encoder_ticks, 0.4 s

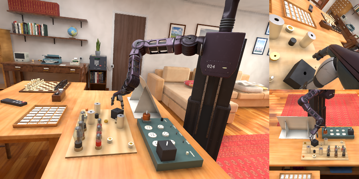R joints 45 86 -91 107 38 -74 142, 290 -514 893, 0 -1 -100, -12 -99 1, 75, tips 13 -5 105, 19 81 107, 5 84 106, -8 34 56, -18 33 49. Torso joints 783. Base. Camera 1006 -31 1259, -85 -44 -28, -48 87 8
2561,3028,1007,3260,2482,1208,3661,75,13,-5,105,19,81,107,5,84,106,-8,34,56,-18,33,49,783,0,0,2048

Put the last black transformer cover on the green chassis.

2539,2996,998,3225,2470,1235,3682,75,13,-5,105,20,84,105,5,84,105,-9,34,56,-18,33,49,783,0,0,2048
